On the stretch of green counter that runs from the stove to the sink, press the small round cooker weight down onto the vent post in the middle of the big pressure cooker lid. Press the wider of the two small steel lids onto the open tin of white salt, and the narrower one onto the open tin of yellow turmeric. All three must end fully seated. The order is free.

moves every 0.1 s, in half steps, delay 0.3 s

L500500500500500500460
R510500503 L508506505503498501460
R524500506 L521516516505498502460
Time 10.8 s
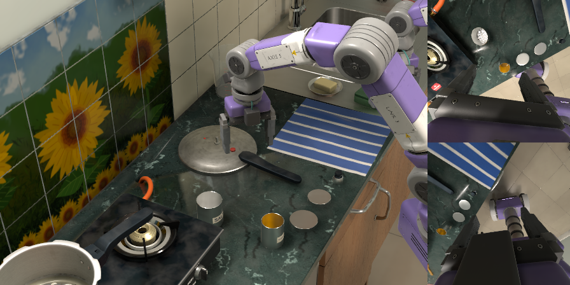C537 R605756631500600500596500527094e664670594 L512753583500600500596500527094e565667539

R545500513 L540528528510496505500
R566500518 L558542540515494507460
R578500520 L569550549517492506500
R579500522 L573552554520490508500
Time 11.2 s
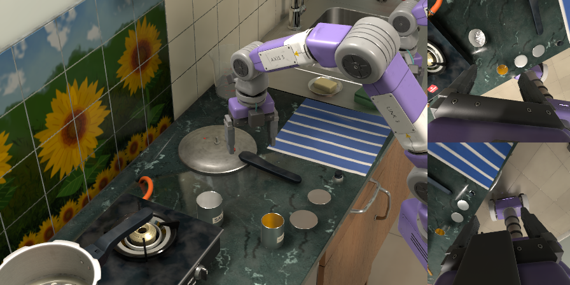C537 R610756632500600500596500527094e668669594 L516757586498600504596501528076e567665538

R571500518 L574554556520490508500
R559500514 L573554554520492508500
R543500512 L570552551518492508500
R529500508 L564548546518492508500
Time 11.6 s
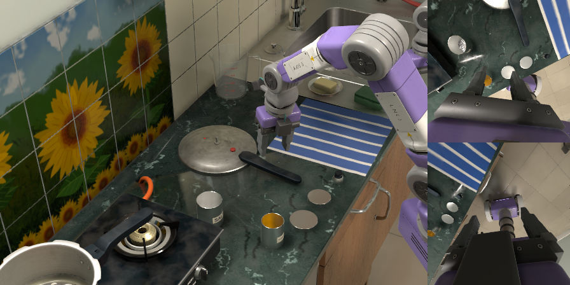C537 R626756637500600500596500527094e679665594 L532768598491598518594502535050e569664539

R517500504 L558542540517492506500
R508500504 L540528528
L523516517507498502500
L513512512505498502500
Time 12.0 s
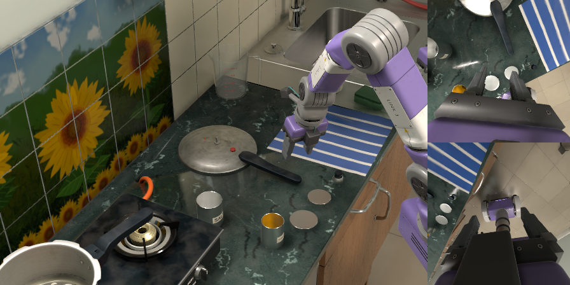C537 R633756639500600500596500527094e683664593 L544778607485595528592503540050e570665544

L515510512505498502500
L519518510504498500500
L521520511502498499500
L517510511503496501500e578502567
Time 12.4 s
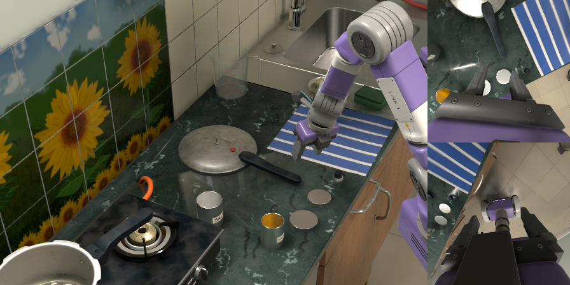C537 R634756639500600500596500527094e683664593 L550782611482593533591502542050e576664555

L514504510505496502500e584504565
L516506513505498502500e572510554
L528522524508496504500
L547536536513494506500
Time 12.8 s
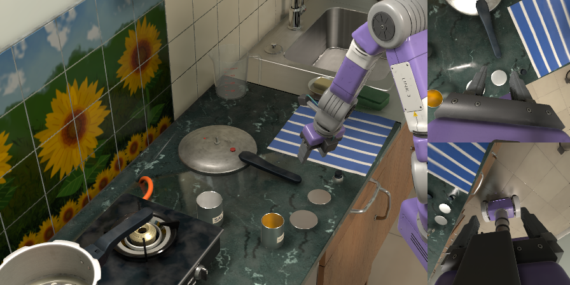C537 R634756639500600500596500527094e683664593 L555785614482592536590501544050e591665568

L557542545516492509500
L562544545519492510500
L555546539515494507500
L541544530510496505500e580572538
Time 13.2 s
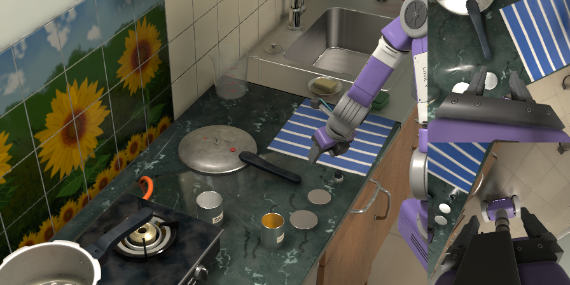C537 R634756639500600500596500527094e683664593 L562790620477588541588501547050e606671581

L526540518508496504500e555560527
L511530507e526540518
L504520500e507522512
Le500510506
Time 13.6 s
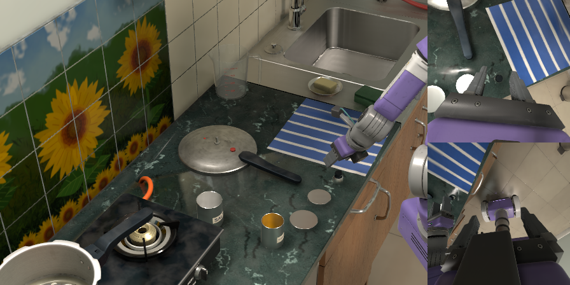C537 R634756639500600500596500527094e683664593 L573801628470582549586501551050e631690595

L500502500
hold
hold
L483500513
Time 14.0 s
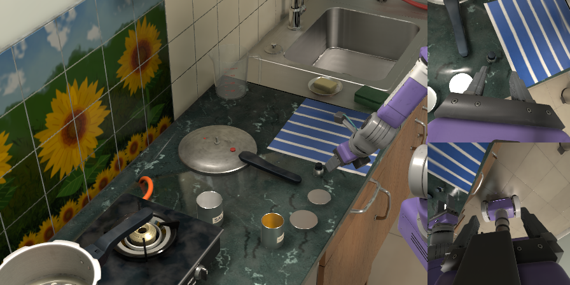C537 R634756639500600500596500527094e683664593 L573804628470582549586500551050e632693597

L467504525
L451516535
R500500500 L446528539e447530528
L460540530e464544530
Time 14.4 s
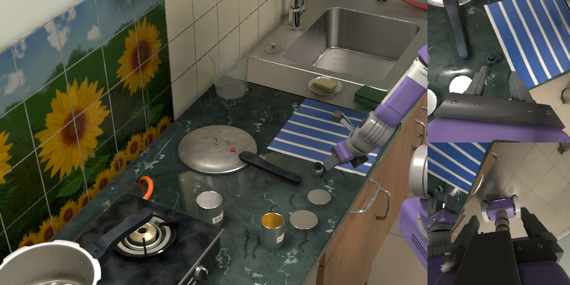C537 R634756639500600500596500527094e683664593 L570804631470582549586500551050e629694598

L480546514500500500471e486550526
L493538505e496542518
L498526501e500528511
L500512500e502514506
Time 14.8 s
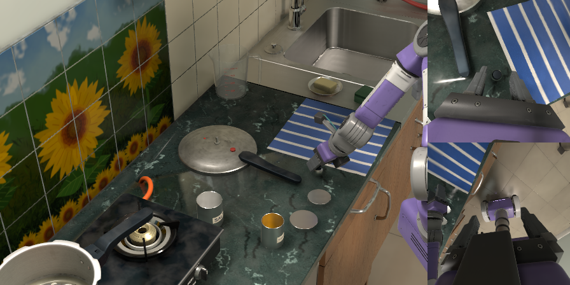C537 R634756639500600500596500527094e683664593 L561812637470582549586500551050e621702604

hold
hold
hold
hold
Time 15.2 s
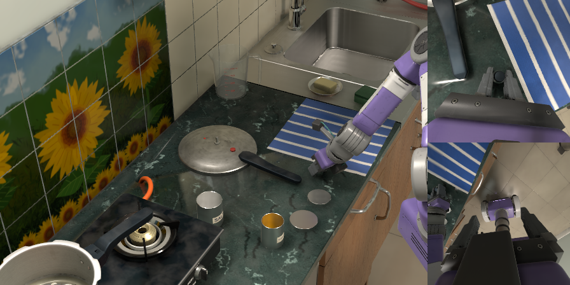C537 R634756639500600500596500527094e683664593 L561816637470582549586500551026e621706606

hold
L498484501
L494464502
L478446510
L458438518500498500500
L431452528500494500500e433458480
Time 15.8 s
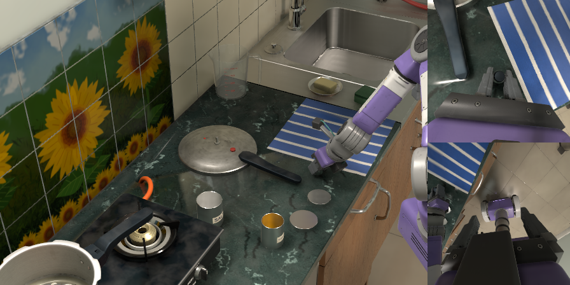C537 R634756639500600500596500527094e683664593 L560812637470582549586500551026e620702604

L414472534500492500500e419482490
L408486539500492500500e412496492
L406488539502494499500e406500488
L407490537502494499500e401504481
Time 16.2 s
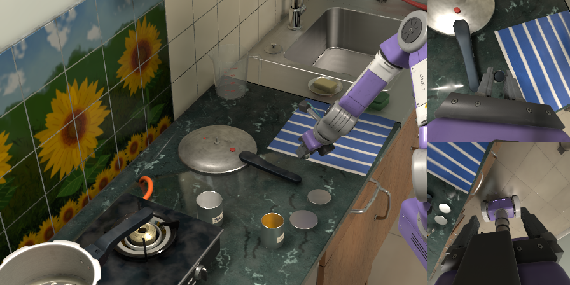C537 R634756639500600500596500527094e683664593 L547802643469582548584500554026e606693600

L411488535500492500500e398506474
L429490528500494500500e412506471
L450492521500496500500e427504470
L465498515e422508463
